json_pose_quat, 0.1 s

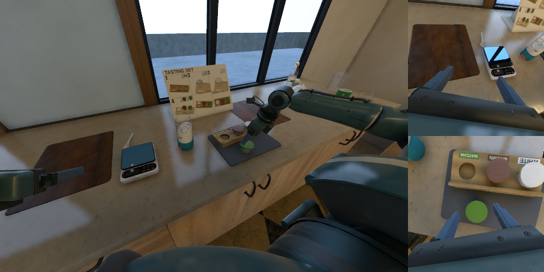R 411 -429 81, 32 10 -94, 33 -94 2, 76. L 483 187 153, 68 -35 -64, -45 -89 0, 100. Base. Camera 105 -42 445, 69 -38 -62, -48 -88 0
{"right": {"position": [0.411, -0.429, 0.081], "rotation": [0.020, -0.971, -0.169, -0.168], "gripper": 0.076}, "left": {"position": [0.483, 0.187, 0.153], "rotation": [0.100, 0.881, -0.210, 0.412], "gripper": 0.100}, "base": [0.000, 0.000, 0.000]}

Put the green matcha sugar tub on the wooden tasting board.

{"right": {"position": [0.409, -0.429, 0.069]}}
